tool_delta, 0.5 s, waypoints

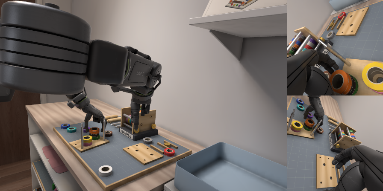R -14 211 592, 0 100 0, -8 0 100, 53, tips 12 6 105, 20 72 105, 6 72 105, -8 34 55, -18 33 50. L -202 331 814, 0 100 0, -99 0 -16, 52, tips 12 -6 104, 20 -71 105, 5 -71 105, -8 -33 50, -18 -33 46. Base. Camera 401, 1 20 98, 100 -6 0

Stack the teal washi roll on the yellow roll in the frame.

R500500500500500500501t500499500i500500500m500500500r500500500l500500500 L490511472500500505501t500501500i500499500m500499500r500500504l500500504
